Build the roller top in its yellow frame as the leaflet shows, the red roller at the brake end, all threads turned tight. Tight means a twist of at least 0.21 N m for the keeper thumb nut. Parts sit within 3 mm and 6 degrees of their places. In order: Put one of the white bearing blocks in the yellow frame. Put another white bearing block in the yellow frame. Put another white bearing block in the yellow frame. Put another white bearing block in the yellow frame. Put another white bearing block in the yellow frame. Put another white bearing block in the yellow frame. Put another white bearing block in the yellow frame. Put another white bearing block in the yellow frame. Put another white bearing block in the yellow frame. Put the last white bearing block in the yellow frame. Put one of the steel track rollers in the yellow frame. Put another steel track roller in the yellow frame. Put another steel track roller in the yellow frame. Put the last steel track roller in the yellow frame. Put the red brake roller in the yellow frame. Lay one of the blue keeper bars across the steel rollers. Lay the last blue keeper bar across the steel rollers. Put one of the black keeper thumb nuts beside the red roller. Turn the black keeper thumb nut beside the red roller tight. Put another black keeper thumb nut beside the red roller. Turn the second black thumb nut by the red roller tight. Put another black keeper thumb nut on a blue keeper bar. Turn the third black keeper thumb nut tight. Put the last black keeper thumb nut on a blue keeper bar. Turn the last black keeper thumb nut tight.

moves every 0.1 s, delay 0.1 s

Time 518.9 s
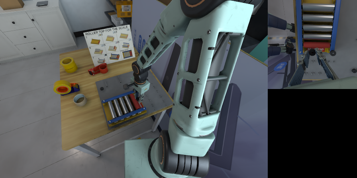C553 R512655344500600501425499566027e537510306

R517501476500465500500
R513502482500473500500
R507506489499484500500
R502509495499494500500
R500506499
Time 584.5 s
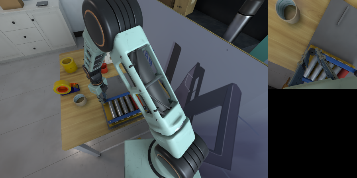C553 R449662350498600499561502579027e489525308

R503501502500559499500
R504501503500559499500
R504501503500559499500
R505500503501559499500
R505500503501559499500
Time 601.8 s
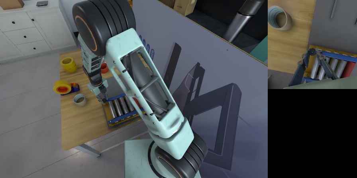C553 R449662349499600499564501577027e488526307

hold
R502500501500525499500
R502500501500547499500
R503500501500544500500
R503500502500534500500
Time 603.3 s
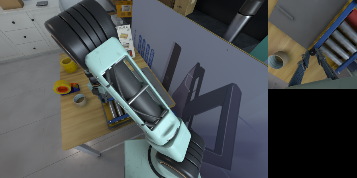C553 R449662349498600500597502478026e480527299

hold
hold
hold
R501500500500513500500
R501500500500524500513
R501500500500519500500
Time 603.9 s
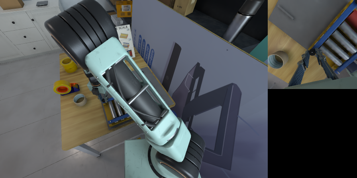C553 R449662349498600500595502470026e479527298

hold
hold
R500499500
R501491502
R504484506500497500505
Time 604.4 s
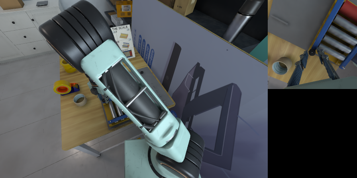C553 R449662349498600500591501459039e479526297

R516486518500488500500
R528493532500479499500
R536497542500474499500
R539499545500471500500
R541500547500469500500
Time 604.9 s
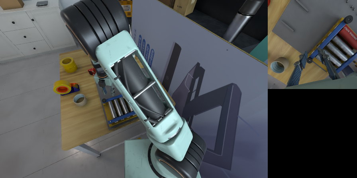C553 R462657364499600500600501491044e490525309

R542501547500469500500
R541501547500470500500
R541500548501470499500
R540500547501470499500
R540500547501469500500e527519527
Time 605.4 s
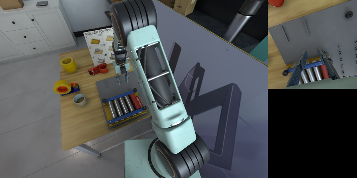C553 R485657391500600500588500547044e506533327

R541501547501470500500
R541501547501470500500
R541500547501470500500
R540501547501470499500
R536505542501473499500
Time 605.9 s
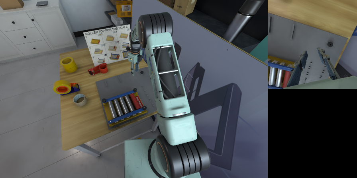C553 R508656416500600500548500588044e521548341

R530510536501477500500
R519517523501485500500
R509523511501493500500
R502522504
R500516502
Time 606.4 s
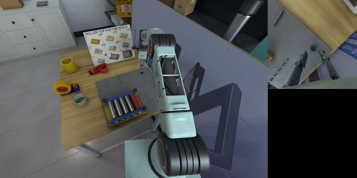C553 R520665429500600499520501598044e528565348

R500508500
hold
hold
hold
hold
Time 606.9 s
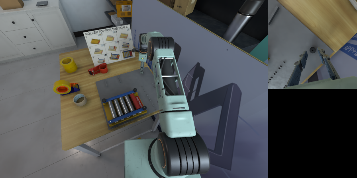C553 R520668430500600500520500598044e528565348

R499508501
R499515502499500499500
R500516502
R500512501500500500478
R500506499
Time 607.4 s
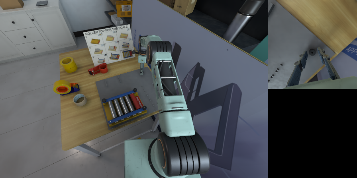C553 R520673430501600499520501598044e527571349

hold
hold
hold
hold
R500498500
R500490500
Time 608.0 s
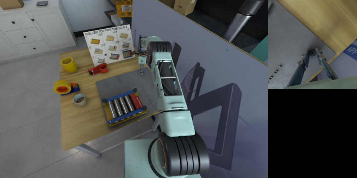C553 R519674430500600500520500598027e527571350

R500479500
R499464498500499500500
R497457493500496500500
R489466477499488500500
R481482460499479500500
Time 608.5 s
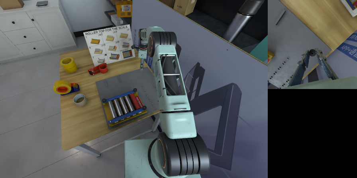C553 R518658428500600500515499599027e527560347

R475492449500472500500
R473496443499470500500
R473499441499469499500
R472500442499469500500e493468475
R473500442498470500500
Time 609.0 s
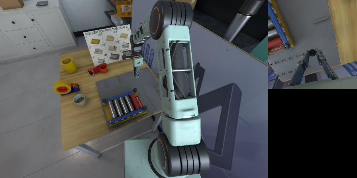C553 R503655396500600501456499590027e525530330

R473500442498470500500
R473500443499469500500
R474499443499469500500
R473499442499469500500
R473499443499470500500
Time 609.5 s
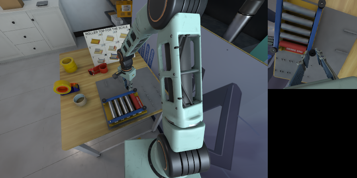C553 R490655368500600501417500555027e522520320

R474500443499470500500
R474500443499470500500
R473499443499470500500
R473499443499470500500
R475500446499471500500
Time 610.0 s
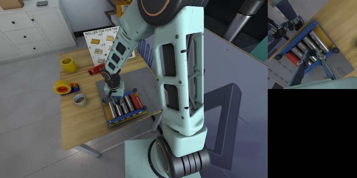C553 R473655333501600501400501494027e516512307

R477500450499473500500
R481501458499478500500
R485502468499483501500
R491506482499490501500
R497509492499496500500e490504502
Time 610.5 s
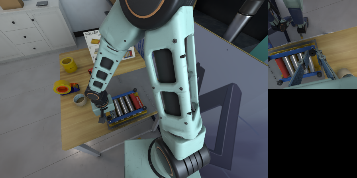C553 R464656313500600501409501458027e510512303

R500507498
hold
hold
R500500500
hold
hold
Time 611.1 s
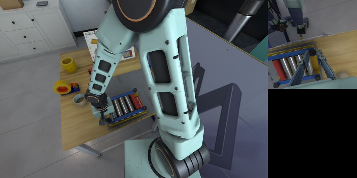C553 R464658313500600501409500457027e508512303

hold
R502501501
R504502502
R503504501
R501505500
R500505500
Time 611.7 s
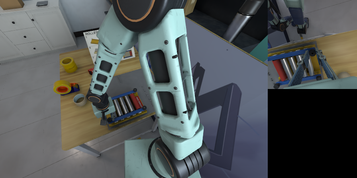C553 R465659313500600500409500458027e508513303

R500505500
R500505500
R500506500
R500504500
hold
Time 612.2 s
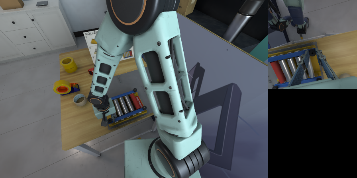C553 R465662313500600501409501458027e505515305

hold
R500500501500525500500
R501501501500550500500
R501501502500559500500
R502501502500560499500
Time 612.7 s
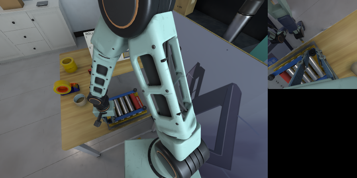C553 R465662313500600500401500515027e502514301

R502501502500560499500
R503501501500560499500
R503501501500560499500
R504501501500560499500
R504501501500559499500
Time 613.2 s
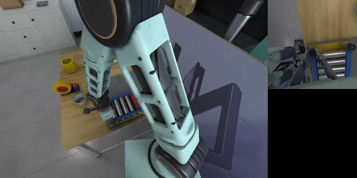C553 R464662313500600500470500596027e496513294

R504501501500559499500
R504501501500560499500
R504501501500559499500
R504501502500560499500e486502483
R504501502500560499500e486502483
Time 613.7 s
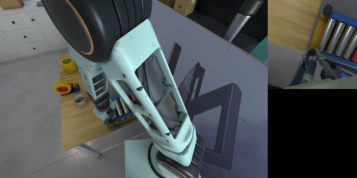C553 R464662313499600500564501577027e492513288

R504501502500560499500e486503484
R504501502500560500500e487503483
R505501502501560500500e487504482
R505501503501559499500
R505501503501560499500
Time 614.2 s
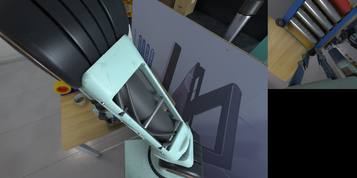C553 R464662312498600500597502475027e486514279

R505501504501560499500
R505501504501560499500
R505501504502560499500
R506500505502560498500
R506500505502556498510
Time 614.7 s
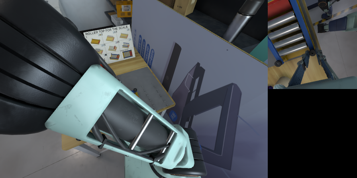C553 R464662312499600499510499400027e477518267

R505501505502539499500
R503500504502515499500
R501499502501481499500
R501497502501454499500
R502497501500443499500
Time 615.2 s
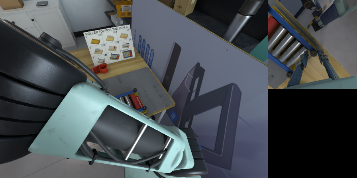C553 R465662313500600501509501400037e477518267

R500498500500441499500e513492515
R499500499499440500500
R499500499499441500500
R499500500500442500500
R499500499500441499500
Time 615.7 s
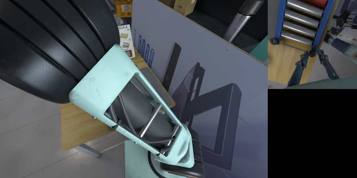C553 R465662313499600501594501465037e485514277

R500500499499442499500
R499500500499442500500e510497515
R500500499499442500500
R500500498500441499500
R499500500500441500500
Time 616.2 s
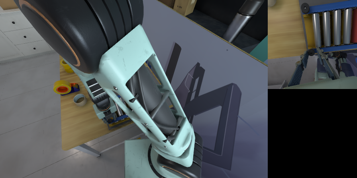C553 R465662313500600500572500569037e490513285

R499500500499441500500
R500500500499442500500
R499500499500442500500
R499500499500442500500
R500500499500442500500e509500511
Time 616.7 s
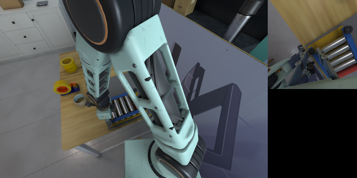C553 R465662313500600500470501595037e496512293

R500500499500441500500
R500500499500441500500
R500500499500442500500
R500500499500442501500
R499500499500441501500e511503514
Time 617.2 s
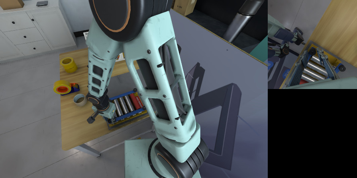C553 R465662313501600500401501513037e502513300

R499500499500445500486
R500500499500463500500
R500500500500484500500
R500500500500495500500
hold
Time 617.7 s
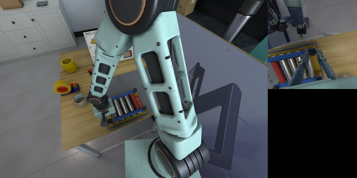C553 R465662313501600501410501457027e505514304

R500500500500501500495
hold
hold
R500500500499525500500
R500500501499550500500
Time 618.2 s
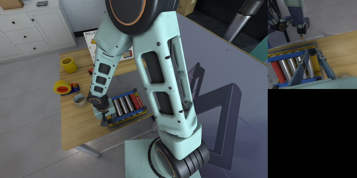C553 R465662313501600500404501471027e505514304

R501500501500559500500
R501500501501558499500
R502500502500558499500
R502500502500559499500
R503500502500559499500e486498482
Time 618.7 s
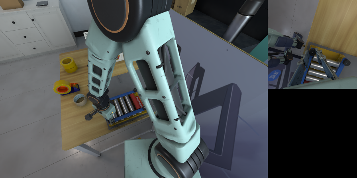C553 R464662313499600499432500573027e499513297

R503500502500560499500
R504500502500560498500
R504500502500559498500
R504500502500559499500
R505500502500560499500
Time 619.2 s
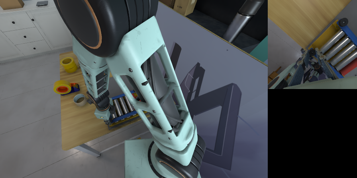C553 R464662313499600499525501597027e494512290

R505500502500559499500
R505500502500559499500
R505500502500559499500
R505500502500559499500
R505500502500559499500
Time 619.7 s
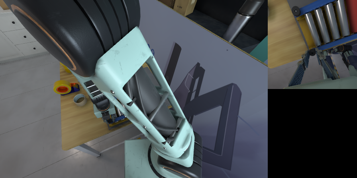C553 R464662313498600499600502508027e487513280

R505500502501559499500
R505500503501559499500
R505500503501558499500
R505500503501559499500
R505500503502560499500
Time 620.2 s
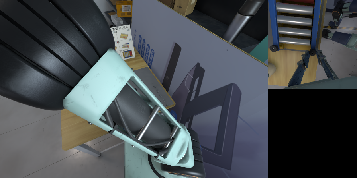C553 R464662312498600499551500414027e481516272

R505500504502560499500e482512475
R505500504502556499510
R504500504502537499500
R503500504501513499500
R501501501500481499500
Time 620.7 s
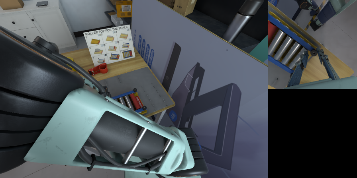C553 R465662313499600500476500403038e475520263

R501501501500454499500
R500500501500442499500
R499500500500441499500
R499500499500441499500e512493515
R499500499499441500500
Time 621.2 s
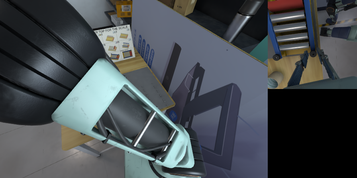C553 R465662313500600501569501428037e481516272

R499499500499441500500
R500499500499442500500
R499500499499441500500
R499500499500442500500e509498513
R499500500500442500500
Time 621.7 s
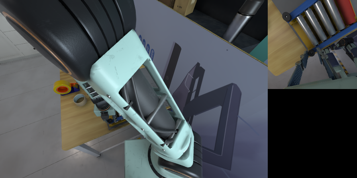C553 R465662313499600500595501531037e488513281

R500500499500442499500
R500500500500441500500
R499500499499442500500
R499500499499442500500
R499500499500442500500
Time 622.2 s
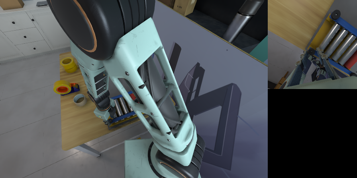C553 R465662313500600499513501599037e494512290

R500500499500442500500
R500500499500441500500e509501511
R499500500500441500500
R500500499500442500500
R500500499500442500500
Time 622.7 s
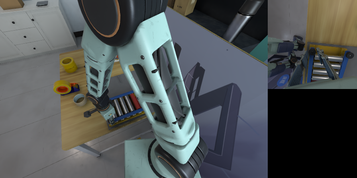C553 R465662313501600500417501555037e499513297

R500500499500442501500
R499500499500441501500
R500500499500445500485e509503512
R500500500500464500500
R500500500500484500500
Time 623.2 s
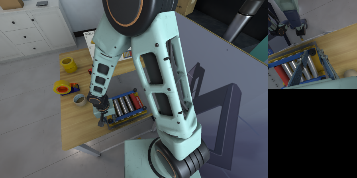C553 R465662313501600500406501465034e504514303

hold
hold
hold
hold
R500500500500525500500
R500500500500550500500
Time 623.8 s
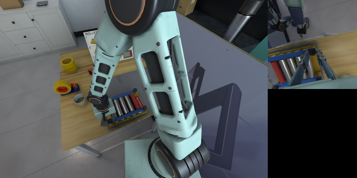C553 R465662313501600500404501472027e504514303

R501501500500558500500
R501501501500559500500
R501501501500559499500
R502501501500558499500
R502501502500559499500
